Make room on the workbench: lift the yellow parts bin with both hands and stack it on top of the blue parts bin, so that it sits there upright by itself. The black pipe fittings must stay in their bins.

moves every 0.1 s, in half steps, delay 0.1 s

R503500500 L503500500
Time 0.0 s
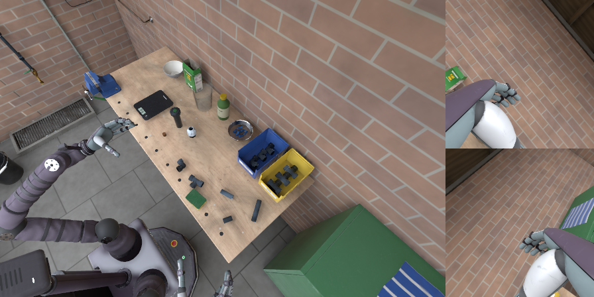C561 R482669247522491597597492477114t515476637i521609641m504609641r487610636l472611618e369721169 L400677356596488476478520404114t515524637i521391641m504391641r487390636l472389618e285725283

R503498500 L503498500
R503490500e500490500 L503490500e500490500
R503480500e500480500 L503480500e500480500
R501468502e500468500 L501468502e500468500
R501458502e500458500 L501458502e500458500
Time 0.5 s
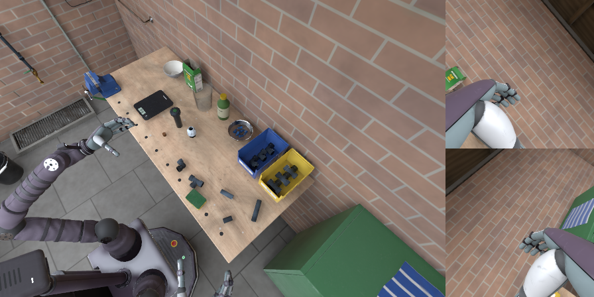C561 R482667247522491597597492477114t515476637i521609641m504609641r487610636l472611618e369718169 L400675356596488476478520404114t515524637i521391641m504391641r487390636l472389618e285722283

R501448502e501450502 L501448502e502450499
R502438499e503444503 L503438500e504444499
R502440499e503444503 L502438499e504444499
R503444500e501446502 L502442499e502446499
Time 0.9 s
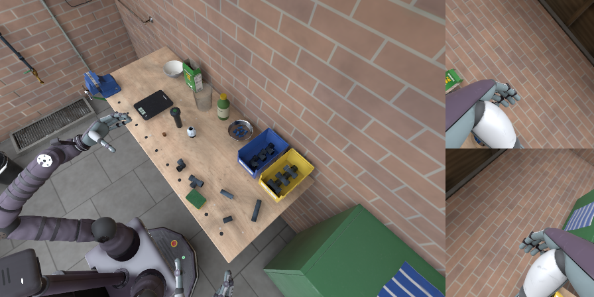C561 R482657247522491597597492477114t515476637i521609641m504609641r487610636l472611618e370709169 L400665356596488476478520404114t515524637i521391641m504391641r487390636l472389618e285713283

R503450500e500448500 L503448500e500448500
R503448500e500448500 L503448500e500448500
R503448500e500448500 L503448500e500448500
R503450500e500450500 L501450502e500450500
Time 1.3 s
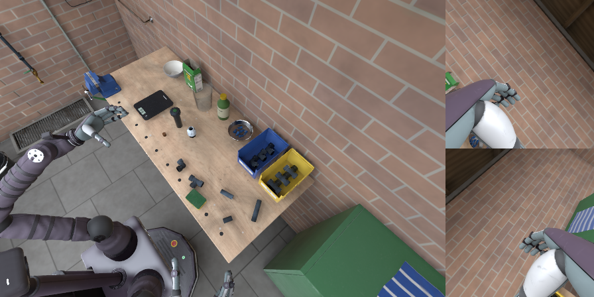C561 R482648247522491597597492477114t515476637i521609641m504609641r487610636l472611618e370700169 L400656356596488476478520404114t515524637i521391641m504391641r487390636l472389618e286703283

R501452502e499452498 L501452502e500452500
R501454502e499452498 L501454502e498452501
R501450502e499450498 L503450500e500450500
R503450500e500450500 L503450500e500450500
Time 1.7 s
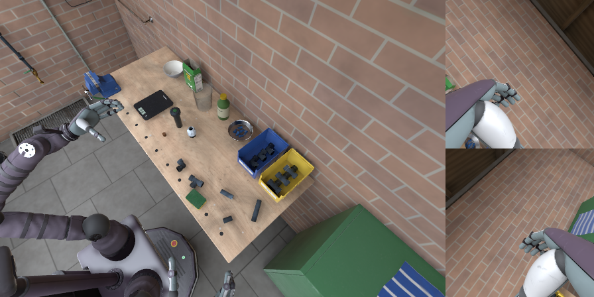C561 R482639247522491597597492477114t515476637i521609641m504609641r487610636l472611618e370691169 L400647356596488476478520404114t515524637i521391641m504391641r487390636l472389618e285695283

R503448500e500450500 L503448500e502450499
R503450500e500450500 L503450500e500450500
R503450500e500450500 L503448500e500450500
R502452499e499450498 L503452500e498452501
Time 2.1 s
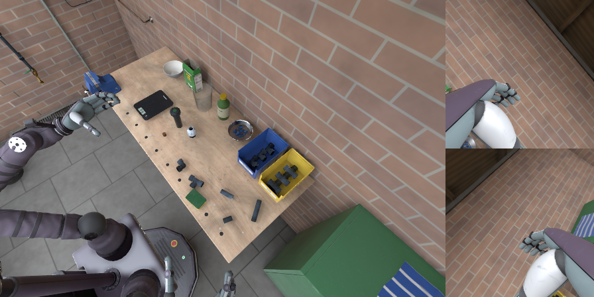C561 R482630247522491597597492477114t515476637i521609641m504609641r487610636l472611618e370682169 L400638356596488476478520404114t515524637i521391641m504391641r487390636l472389618e286686283

R502452499e499450498 L502452499e497450500
R503450500e499448498 L500448500e499448498
R503448500e500446500 L501446502e500446500
R503446500e501446502 L501444502e500446500
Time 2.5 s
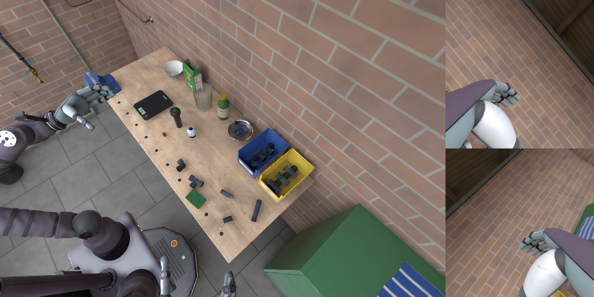C561 R482622247522491597597492477114t515476637i521609641m504609641r487610636l472611618e370673169 L400629356596488476478520404114t515524637i521391641m504391641r487390636l472389618e285677283

R503446500e498448501 L503448500e500448500
R501448502e500448500 L503448500e500448500
R501452502e499450498 L503452500e498450501
R501458502e497452497 L503456500e496452501
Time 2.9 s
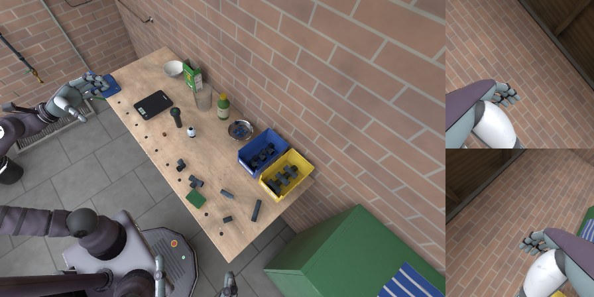C561 R482612247522491597597492477114t515476637i521609641m504609641r487610636l472611618e370664169 L400620356596488476478520404114t515524637i521391641m504391641r487390636l472389618e285668283

R503468500e497460497 L503466500e494462502
R503478500e499472498 L503478500e496474501
hold
hold
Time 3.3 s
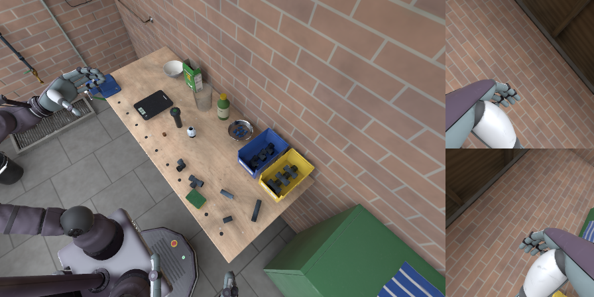C561 R482607247522491597597492477114t515476637i521609641m504609641r487610636l472611618e369658169 L400615356596488476478520404114t515524637i521391641m504391641r487390636l472389618e285662283

hold
R512512511495500494500t500502501i500498500m500498500r500498500l500498501 L516510500504502505500t500498501i500502500m500502500r500502500l500502501
R523528522491498486500t500511502i500488500m500488500r500488500l501490502 L533524499509502508500t500489502i500512500m500512500r500512500l501510503
R540550540484496477500i500488500m500488500r500488500 L557546497516504513500i500512500m500512500r500512500
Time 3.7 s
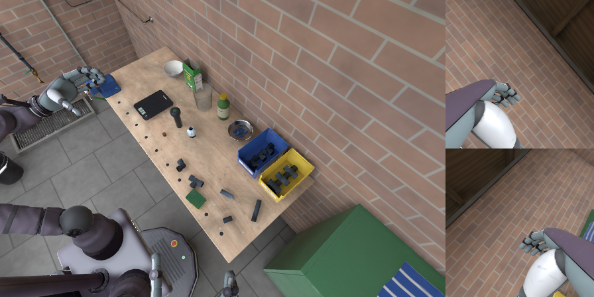C561 R483609248522492597597488477110t515480639i521605641m504605641r487606636l472607620e371658168 L402616356596491475477522405111t515520639i521395641m504395641r487394636l472393620e285662284

R553566552480496470500t500513501i500489500m500488500r500488500l500486501 L575560493520506518500t500487501i500512500m500512500r500512500l500513501
R562578560477496465500t500513500i500488500m500488500r500488500l500488500 L588570490524508519500t500487500i500512500m500512500r500512500l500511499
R568582564477496462500t500512500i500488500m500488500r500488500l500488500 L594576488525508521500t500488500i500512500m500512500r500512500l500510499
R569584565475494463500t500511500i500488500m500488500r500488500l500489500 L596580488525506521500t500489500i500512500m500512500r500512500l500511500
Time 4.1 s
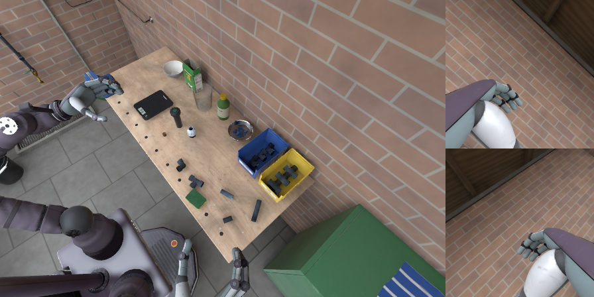C561 R492622258519501598593466483076t515497640i521588641m504588641r488589636l473590621e384656161 L415629354595505471470531410076t515503640i521412641m504412641r488411636l473409621e286661294

R567586566475494463500t500512500i500488500m500488500r500488500l500488500 L598580487525506521500t500488500i500512500m500512500r500512500l500512500
R569588565474494462500t500511500i500488500m500488500r500488500l500488500 L598580484525506521500t500489500i500512500m500512500r500512500l500512500
R569588565474494462500t500508500i500488500m500488500r500488500l500488500e616478503 L600580483524506519500t500492500i500512500m500512500r500512500l500511500
R569588565474494462500t500505500i500488500m500488500r500488500l500489500e613474518 L601582482524506519500t500495500i500511500m500512500r500511500l500511500
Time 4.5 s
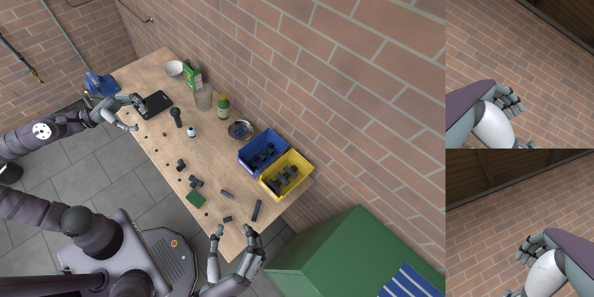C561 R504637269516512598582444493047t515510640i521573641m504573641r488573636l473574621e406652157 L432644352593522469463540416047t515490640i521428641m504427641r488427636l473424621e293656304

R569588565475494463500t500504500i500495500m500495500r500495500l500495500e606470535 L601582482524506519500t500496500i500505500m500505500r500505500l500505500
R567588566475494463500t500505500i500495500m500495500r500495500l500496500e602468549 L600582480524504519500t500495500i500504500m500504500r500504500l500504500
R568588564474494462500t500507500m500497500 L599582479522504518500t500503500i500501500m500501500
R566588562474494462500t500501499i500496499 L600584477522504518500t500494499i500507498m500504499
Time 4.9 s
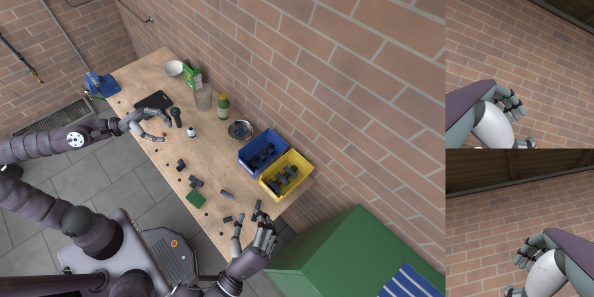C561 R516654281517524596567426506033t515516640i521564641m504565641r488565636l473567621e424647165 L450659349588537470455546424036t515486640i521435641m504434641r488434636l473431621e305649313

R568586561472494463500t501512497i500491497m500495498 L600582477524504517500t500495500i500501500m500501500
R568586561472492463500t500505499i500497499m500499499 L600582477521504516500t500490499i500504499m500502499
R567586559472492463500t500512498i500496499m500497499 L599582476521504516500t500499500i500497501m500499500
R565586558474492465500t499496502i500505502m500502501 L599580476521504516500
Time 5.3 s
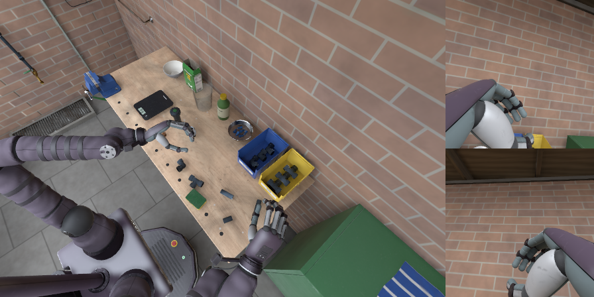C561 R528670292519535592548415523020t516525638i521559639m504562639r488564636l473566621e437640186 L468675345583550473447551432026t515479639i521438640m504436640r488434636l473432621e323642318

R564584556475492463500 L596580476521502516500
R564582556474492462500 L596578476521502516500
R563582555472492463500 L593580475520502515500
R560580554472492463500 L593578475520502515500
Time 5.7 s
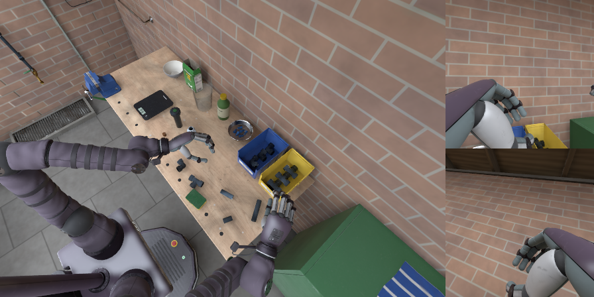C561 R540685302524545586527412539027t515521640i521563641m504563640r488564636l473566621e449639211 L485690342576561479441553439031t515481639i521435641m504435640r488434636l473432621e347635312

R559578553474492465500 L592578477520502515500
R557576551475492463500 L589576476520502515500
R556574550475492463500 L588576475519502513500
R553572549472490463500 L585574477519502513500
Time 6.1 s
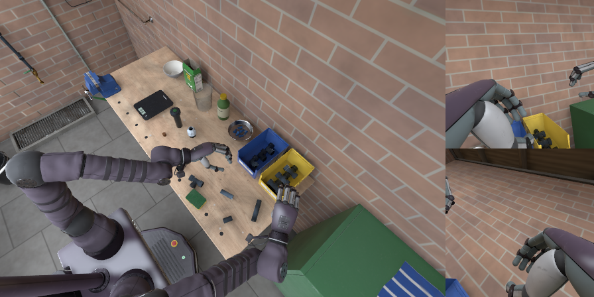C561 R551700311530552580505416553027t515520640i521563641m504563640r488564636l473566621e460646229 L501704338570570485435554447031t515481639i521435641m504435640r488434636l473432621e371635304

R552570548472490463500 L583572478519500513500
R551568546472490463500 L580568478519500513500
R548566543474490462500e542560567 L578568478519500513500
R544564541474490462500 L574566480516500513500
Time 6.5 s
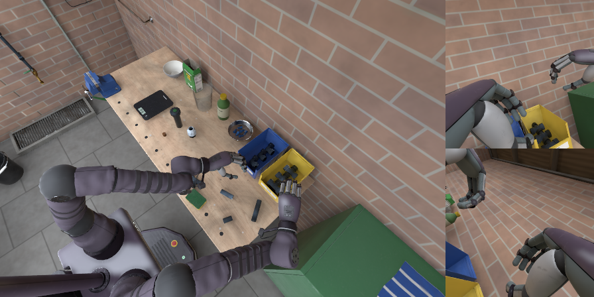C561 R561712319538557573484427566027t515520640i521563641m504563640r488564636l473566621e468656241 L516717335564577493430554453031t515481639i521435641m504435640r488434636l473432621e391642295

R543562540474490462500 L571564483516500513500
R542558538475490463500 L567560484516500513500
R540556537475490463500 L564558484516500513500
R536554535475490463500 L560556485514500511500
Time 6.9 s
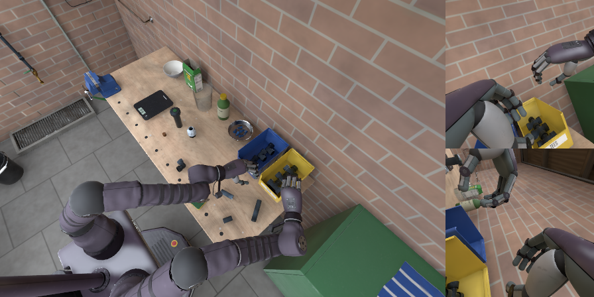C561 R570724325546559567464444574027t515520640i521563641m504563640r488564636l473566621e474666249 L528729333557582500425552458031t515481639i521435641m504435640r488434636l473432621e406651287

R533552535474490462500 L557554484514500511500
R533550530474490462500 L552552488514500511500
R530546527474488462500 L549548491514500511500
R526542525475488463500 L543544493514498511500
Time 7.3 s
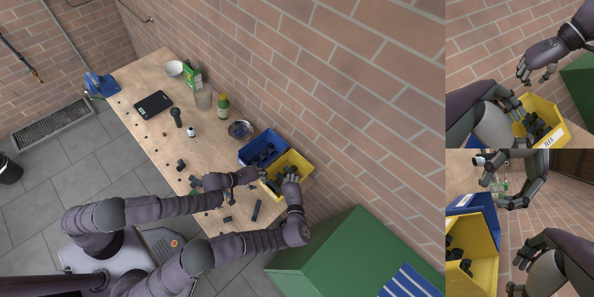C561 R577733331555557561449466579027t515520640i521563641m504563640r488564636l473566621e478676255 L538739331550586507421549463031t515481639i521435641m504435640r488434636l473432621e418662280

R522540524475488463500 L539542494514498511500
R519536520475488463500 L533538493513498510500
R517530517478490467500 L527532496512500508500
R510522512483492473500 L518524500509500508500
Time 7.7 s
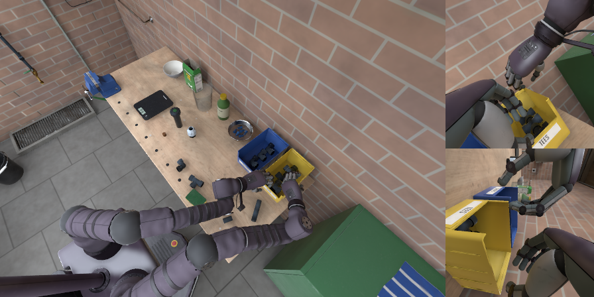C561 R581740334563553557438490578027t515520640i521563641m504563640r488564636l473566621e479682259 L544746330544589514418546466031t515481639i521435641m504435640r488434636l473432621e425673273

R506514508488494482500 L511514501507498505500
R501506504493496488500 L504506502
hold
L498498501500500500500
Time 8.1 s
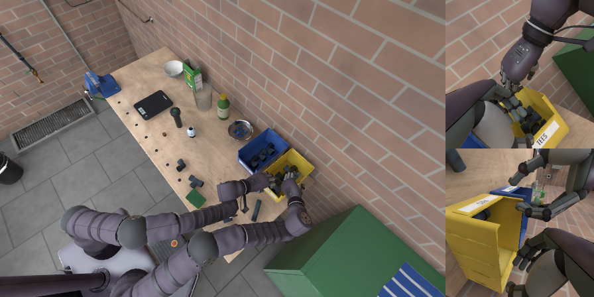C561 R583742335566550556435500576027t515520640i521563641m504563640r488564636l473566621e479684261 L546748330542589517418545466031t515481639i521435641m504435640r488434636l473432621e427677271

hold
L496498501
hold
hold
R494496499
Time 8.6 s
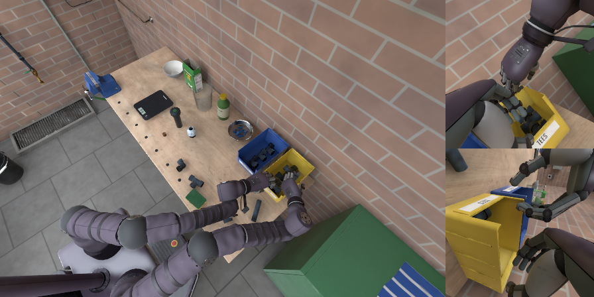C561 R583742335566550556435500576027t515520640i521563641m504563640r488564636l473566621e479684261 L546748330542589517417545466031t515481639i521435641m504435640r488434636l473432621e427677272

R493494501
hold
hold
hold
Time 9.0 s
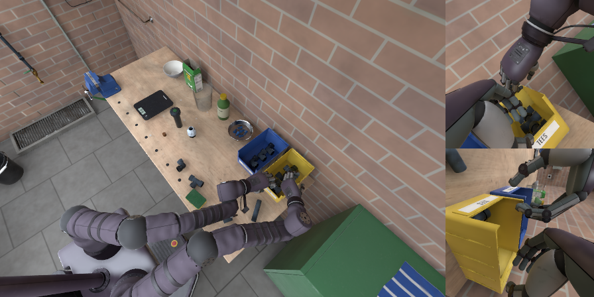C561 R582741335566550556435500576027t515520640i521563641m504563640r488564636l473566621e479683261 L546748330542589517417545466031t515481639i521435641m504435640r488434636l473432621e427677272

R503510503t500502500r500498500l500498500 L505516509r500502500l500502500
R508526509t500506499i500497499m500499500 L513534515t500495499i500503499m500501500
R512546511500502500500t500501500i500499500m500501500l500499500 L521560522500502500500t499500500i500501500m500499500
R513558513i500499500m500499500e517556512 L526570523t500493499i500504499m500501500
R509554511t500498500 L519570520t500501500i500499500m500499500
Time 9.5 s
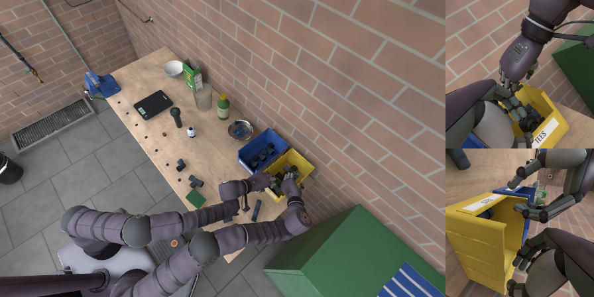C561 R584747337566550556436500577024t515523640i521562640m504563640r488562636l473565621e481689262 L549755333542589517417545467028t515479639i521437640m504435640r488436636l473434621e431684275

R506546508 L511562514t501495500i500502500m500502500
R504538505m500499500 L504550507t500503501i500499501
R501530504500500500500 L503540503t500502501
R500518503 L500526503
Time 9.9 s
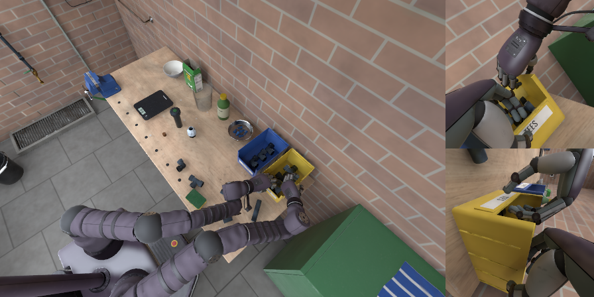C561 R586755338566550556436500577024t515522639i521562640m504562640r488562636l473565621e483696263 L552766335542589517417545467025t515477639i521438641m504437640r488436636l473434621e434692277

hold
hold
Rt500505500i500495500m500495500r500495500l500495500 Lt500495500i500506500m500504501r500505500l500505500
hold
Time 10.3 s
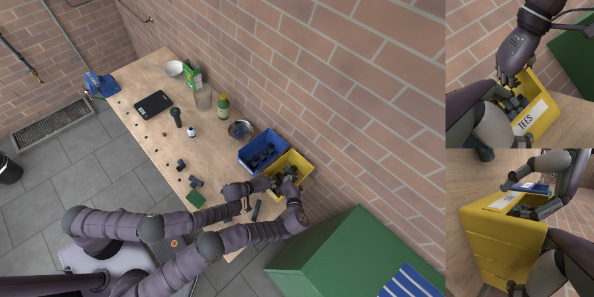C561 R586757338566550556436500577024t515522639i521561640m504561640r488562636l473565621e484697263 L552769336542589517417545467026t515479640i521437641m504437640r488437636l473434621e435693277

Ri500495500m500495500r500495500l500495500 Lt500495500i500506500m500505500r500505500l500505500
Rt500504500i500495500m500495500r500495500l500495500 Lt500495500i500506500m500506500r500505500l500505500
Rt500504500i500495500m500495500r500495500l500495500 Lt500496500i500506500m500506500r500505500l500505500
Rt500504500i500495500m500495500r500495500l500495500 Lt500496500i500506500m500505500r500505500l500505500
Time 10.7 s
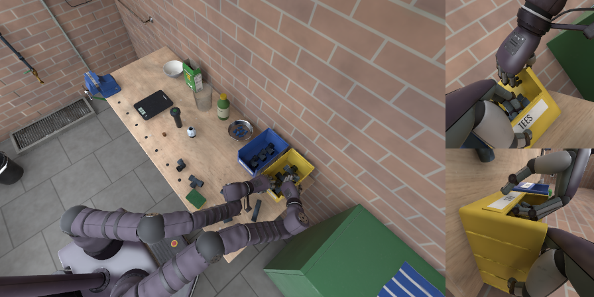C561 R586757338566550556436500577011t515528639i521554641m504554640r488555636l473557621e484697263 L552769336542589517417545467011t515472640i521446641m504445641r488444636l473441621e435693277

Rt500504500i500495500m500495500r500495500l500495500 Lt500495500m500506500r500505500l500505500
Rt500504500i500495500m500495500r500495500l500495500 Lt500495500i500501499m500506500r500505500l500505500
Rt500504500i500495500m500495500r500495500l500495500 Lt500495500m500506500r500505500l500505500
Rt500504500i500500499m500501500l500497500 Lt500490497i499509497m500502498r500506500l500506500
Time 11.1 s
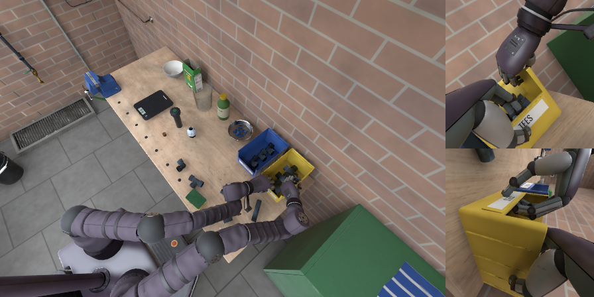C561 R586757339566550556436500577001t515533640i521549641m504549641r487549636l473551621e484697263 L552769336542589517417545467002t515467640i521448641m504452641r487450636l473448621e435693277

Rt501510497i499494497m500498498r500495500l500495500 Lt501480492i498516493m500503496
Rt502522491i498489494m500494496r501497498 Lt503472487i498521490m500506495
Rt503530487i498483492m500491495r501494497 L497496500
Rt503529487i498485492 Lt501474489i496521490m501507497r500502500l500502500
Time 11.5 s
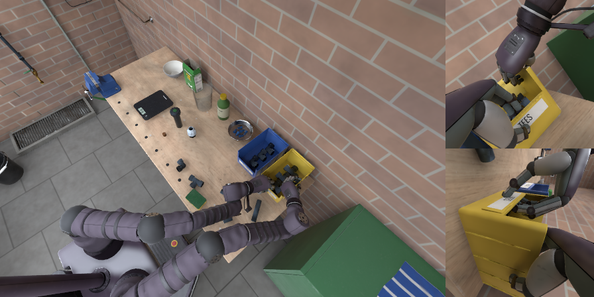C561 R586757338566550556436500577000t515535639i521547640m504548640r487547637l473545621e484697263 L552769336542589517417545467000t518464639i525449641m504454639r487455636l473453621e435693277

Ri498485493r501495498 Lm501505498
Rm501492497 L497496497502502499500t498473489i493521490
hold
Rr501495497
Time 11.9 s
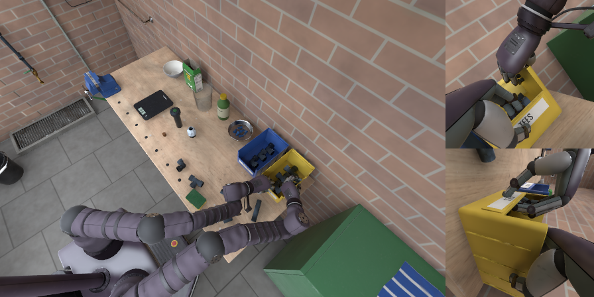C561 R586757338566550556436500577000t515535639i522547640m504547640r487547636l473545621e484697263 L552769336542589517417545467000t519464639i527450642m505454639r487457636l473455621e435693277

R496494501 L497494497
R496480501 L497478497
R496458501503502500500 L497458497502502499500t496472488i489521489
R494430499506502501500 L497428500507504499500
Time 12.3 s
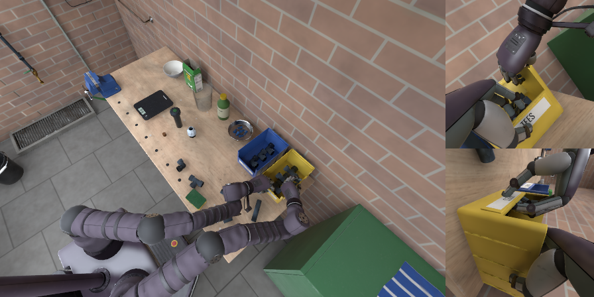C561 R586756338566550556436500577000t515534639i522546640m504547640r487547636l473545621e483695262 L552768336542589517417545467000t521465639i529450642m505455639r487457636l473455621e434692276

R493408498508504501500 L496410501510506500500i488522488m500503499
R492390499508506501500 L496392501510508500500
R490384500507506499500 L493386504507510499500
R487382506504508499500 L487382513l500502499
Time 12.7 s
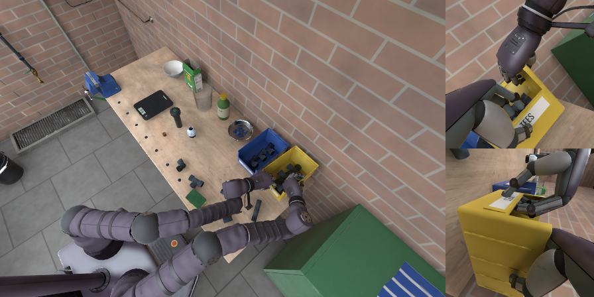C561 R586741338567549556438497578000t515534639i522546640m504547641r487548637l473545621e480686261 L551753336542589520416546471000t519465639i525450642m504455640r487457636l473454621e430681278

R477388516 L479388525502508499500
R462408539e463458515 L463410543
R446432560 L445432563
R432462579 L434460577t497472488i493523487l502501499
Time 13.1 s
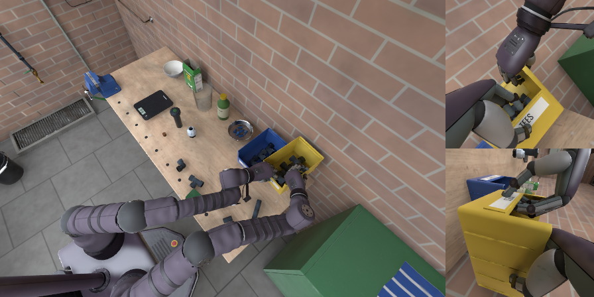C561 R582723341569548554440496580000t515534639i522546640m504547641r487548637l473545621e474677262 L547735341543588519415547474000t519465639i525450642m504455640r487457636l472455621e423668287

R428482585502502499500 L428480585
R424492588 L427494588
R426496586m501492495r502493496 L427496588t498472488i496522488m500504497r501504498l500501499
R431498583 L431498583
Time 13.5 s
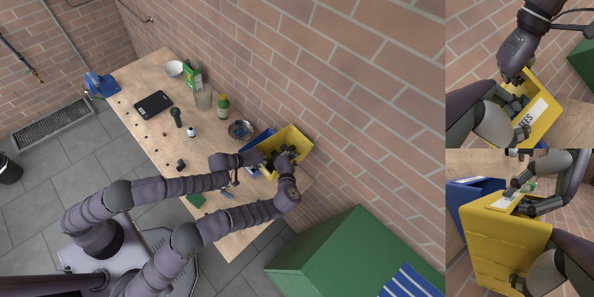C561 R570720356570548554441496580000t515535639i522546640m504547641r487548637l473545621e465673268 L536732356543588519415547474000t517465639i522450641m504454640r487457636l474454621e414659300

R436500573 L437498575e462480567
R450502556 L450502556e472490551
R465504539 L466504538e482496535
R480502519 L481504518e492502522
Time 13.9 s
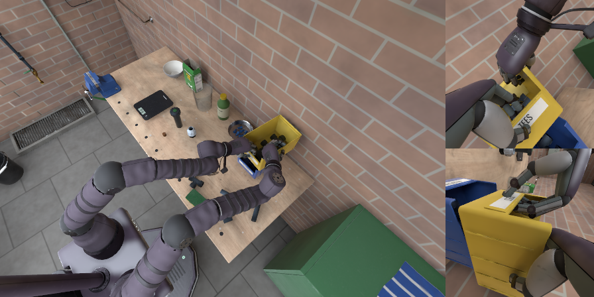C561 R560721369570548554441496580000t515535639i522546640m504547640r488548636l473545621e460673272 L525732368543588519415547474000t516465639i522450641m504454640r487457636l474454620e408656310

L491500508e499502511
Le503504503
hold
hold
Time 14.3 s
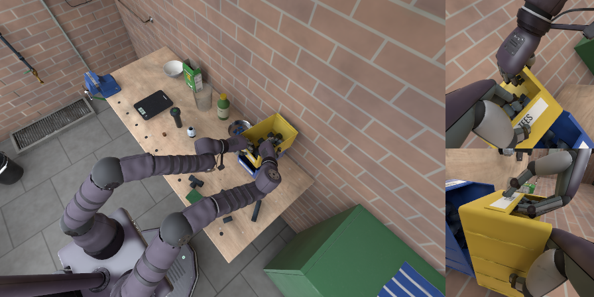C561 R558721370570548554441496580000t515535639i522546640m504547640r488548636l473545621e460673273 L524733370543588519415547474000t516465639i522450641m504454640r487457636l474454620e407656311

L499496498
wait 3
R499498498 L496494498
hold
hold
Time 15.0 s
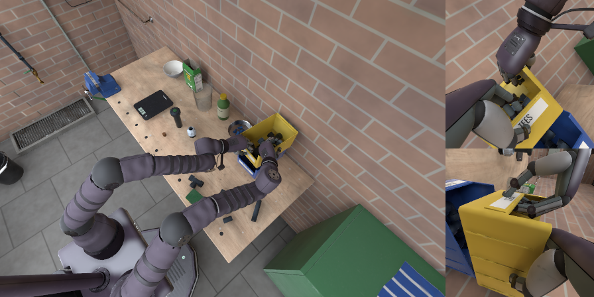C561 R559721370570548554441496580000t515535639i522546640m504547640r488548636l473545621e460673273 L524733370543588519415547474000t516465639i522450642m504454640r487457636l474454620e407655311

R497496497
hold
hold
R499504498504498499500 L497506497504498499500
R498512501506496498500 L497512497506496498500t497473488m500504498r501504497l500501499
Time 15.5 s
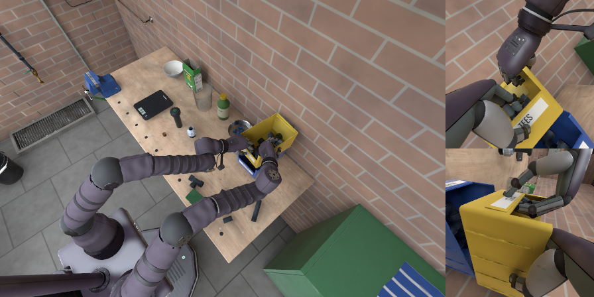C561 R559721370569547554440496580000t516535639i522546640m504547640r488548636l473545621e460673273 L524733370543588519415547474000t516465639i522450642m504454640r487457636l474453620e407656310

R498518501507494499500 L498520494509494498500
R498516501507496499500 L497518497507494496500
R497514500506496498500 L497516497506496498500
R497514500 L497512500
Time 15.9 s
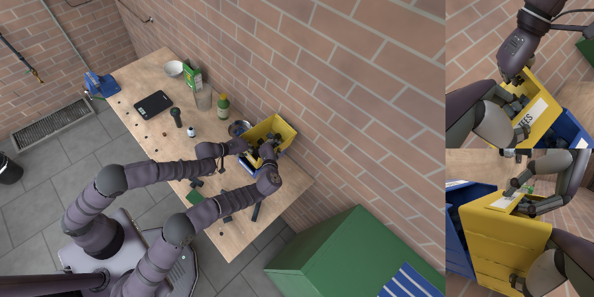C561 R559725371568545558438493578000t516535639i522546640m504547640r488548636l473545621e461675273 L524737370543587524417549473000t516465639i522450642m504454640r487457636l473453620e411658305

hold
R497504500500500500500t502522492i497490495m500494497r501495497 L497502500t498479492i497518491m501503498r501504498l500501500
Rt501508498i499497499m500498499r500498499 Lt499493498i499506498m500501500r500501499l500501500
Rt500499500i501501500m500501500r500501500l500501500 L497500500500500500500t500501500i500499500m500499500r500499500l500499500
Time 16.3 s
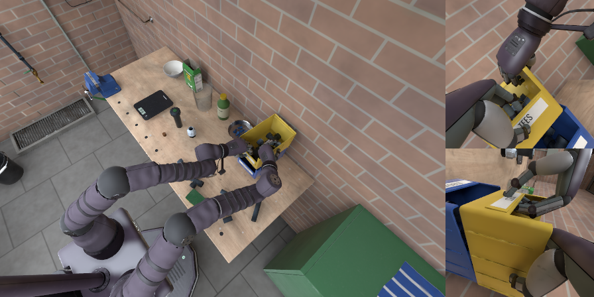C561 R558726371568545558437493578000t515534639i521547640m504548641r488548636l473545621e462676273 L524738370543587524417549473000t517465639i523450642m504454640r487457636l473453620e412658304

R499500498t500497500i501503500m500503500r500503500l500504500 Lt500503500i499497500m499497500r500496500l500497500
Rt500495500i501505500m500505500r500505500l500506500 Lt499505500i500495500m500495500r500495500
Rt500487500i501515500m500511500r500514499l500519500 L499498498t498515500i499486499m500484500r500485500l500485501
Rt500491500i499513500m500511500r500511499l500516500 Li499488498m500486500r501489499l500488500
